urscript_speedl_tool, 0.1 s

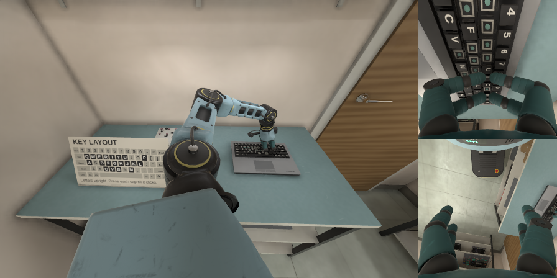R 229 142 -41, 0 100 0, -22 0 98, 112, tips 19 -66 131, 19 66 131, -19 66 131, -19 -66 131. L 317 548 533, 28 96 -1, 4 0 100, 5, tips 19 11 109, 19 -10 109, -19 -9 109, -19 10 109. Base. Head 77 42. Camera 1378, 0 68 74, 100 0 0

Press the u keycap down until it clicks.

speedl(in_tool([0.000, 0.000, 0.000, 0.00, 0.00, 0.00]), a=5) # right
rq_move(0) # right
set_thumb([0.000, 0.000, 0.000]) # right
set_index([0.000, 0.000, 0.000]) # right
set_middle([0.000, 0.000, 0.000]) # right
set_ring([0.000, 0.000, 0.000]) # right
speedl(in_tool([-0.002, 0.000, 0.005, 0.00, 0.00, 0.00]), a=5) # left
rq_move(254) # left
set_thumb([0.000, -0.020, -0.002]) # left
set_index([0.000, 0.018, 0.000]) # left
set_middle([0.000, 0.021, 0.000]) # left
set_ring([0.000, -0.021, 0.000]) # left
set_base([0.000, 0.000, 0.00])
set_head([0.00, 0.00])
